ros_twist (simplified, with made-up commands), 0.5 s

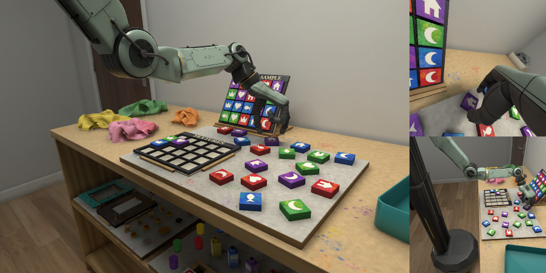R 733 -118 71, -1 1 -100, 57 -82 -1, 33, tips 19 20 149, 20 92 150, 8 53 89, -13 48 79. Base. Camera -26 -542 348, 68 65 -33, 68 -73 -5

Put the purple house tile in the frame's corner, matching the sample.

twist: {linear: {x: 0.003, y: -0.005, z: -0.003}, angular: {x: 0.00, y: 0.00, z: -0.03}}
gripper: {position: 0.033}
thumb: {thumb_x: 0.000, thumb_y: 0.000, thumb_z: 0.000}
index: {index_x: 0.000, index_y: 0.000, index_z: 0.000}
middle: {middle_x: 0.000, middle_y: 0.000, middle_z: 0.000}
ring: {ring_x: 0.000, ring_y: 0.000, ring_z: 0.000}
cmd_vel: {linear: {x: 0.000, y: 0.000}, angular: {z: 0.000}}
